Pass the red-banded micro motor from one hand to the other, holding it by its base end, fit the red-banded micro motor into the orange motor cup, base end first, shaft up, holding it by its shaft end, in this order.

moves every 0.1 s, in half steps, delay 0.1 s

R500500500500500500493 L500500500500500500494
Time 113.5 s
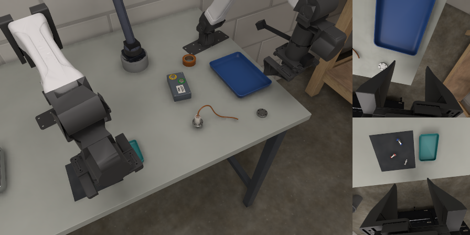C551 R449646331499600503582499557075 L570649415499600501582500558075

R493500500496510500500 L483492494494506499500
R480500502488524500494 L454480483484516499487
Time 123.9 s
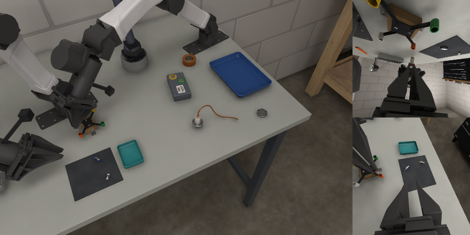C551 R417654346570571510537476410022 L412648369443559443573506432007

hold
hold
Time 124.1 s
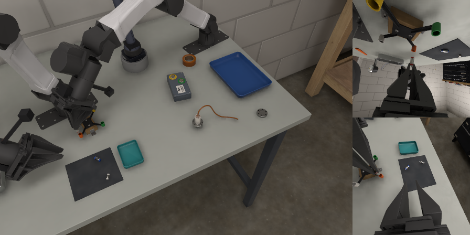C551 R417654346570571510537476410022 L412648369443560444574506433007

L500500500502500501500
L501494503499500502500
L503496502
L506498501
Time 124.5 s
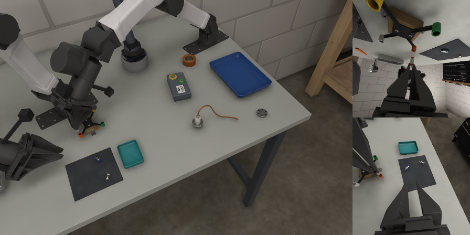C551 R417654346570571510537476410022 L411649369443560443573506432007

L506492501
L500484500
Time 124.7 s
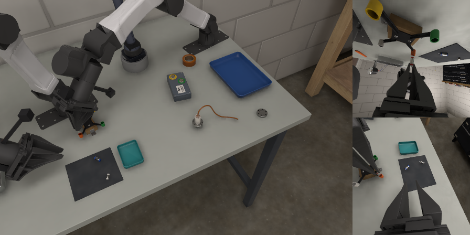C551 R417654346570571510537476410022 L412651370444561444574506433007

hold
hold
L499492497
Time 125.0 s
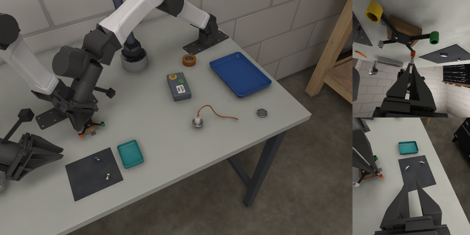C551 R417654346570571510537476410022 L412651370444561444574506433007

L498502499499500502500
L498504499
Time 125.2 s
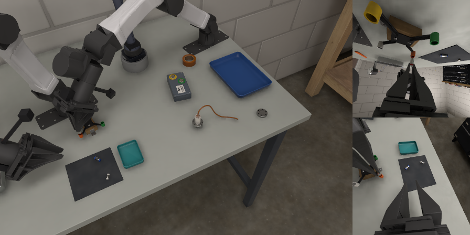C551 R417654346570571510537476410022 L412652370444561444574506433007

L501502498
L504508500501500498500
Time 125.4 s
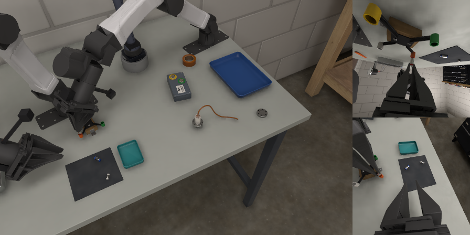C551 R417654346570571510537476410022 L412652370443561444574506433007

L510516506504500498500
L505518508
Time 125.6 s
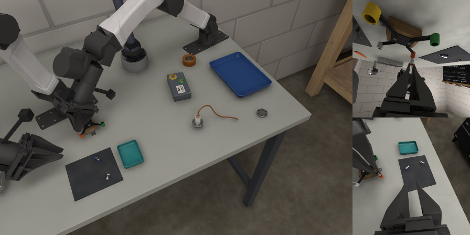C551 R417654346570571510537476410022 L412652370444561444574506433007

L504518505501500498500
L505512503499500502500
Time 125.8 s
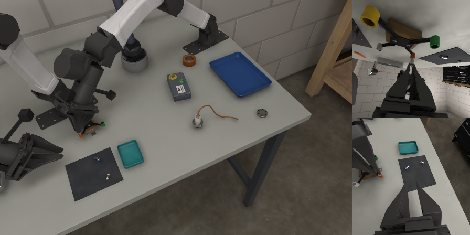C551 R417654346570571510537476410022 L412653370443560444573506432007

L506508501496500502500
hold
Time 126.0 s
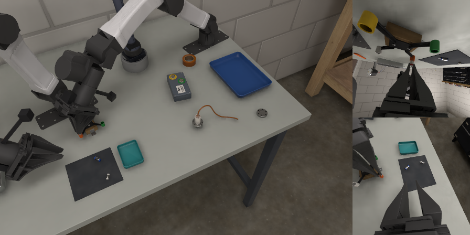C551 R417654346570571510537476410022 L412655370443560443574506433007

L505494503499500502500
L505494503
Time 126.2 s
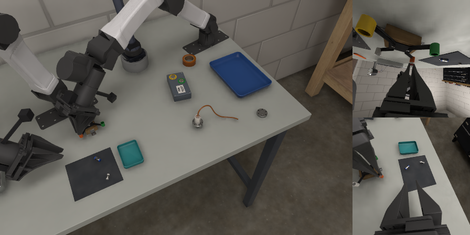C551 R417654346570571510537476410022 L412655370443559443573506432007

hold
L502494504500500500510
L501496503500500500508
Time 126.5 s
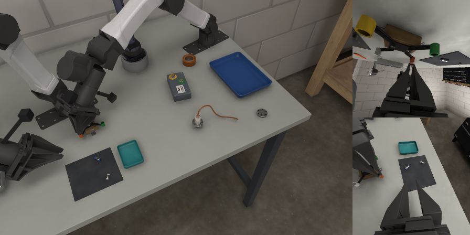C551 R417654346570571510537476410022 L412655370443559443574506433007

L501498498499500502511
hold
